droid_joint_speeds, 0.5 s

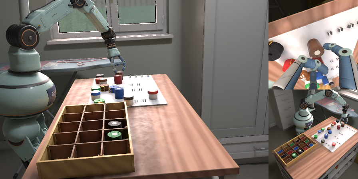R joints -48 54 79 -25 49 112, 438 401 72, 17 -19 -97, 66 -71 26, 57, tips 0 28 102, 36 20 147, -35 20 147. Torso joints 314. Base. Camera 441 -1333 475, 6 95 -30, 100 -8 -4

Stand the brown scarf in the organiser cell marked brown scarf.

[0.00, 0.07, -0.02, -0.02, -0.05, 0.03, 0.59, 0.000, 0.000, 0.000, 0.000, 0.000, 0.000, 0.000, 0.000, 0.000, 0.000, 0.000, 0.000, 0.000]
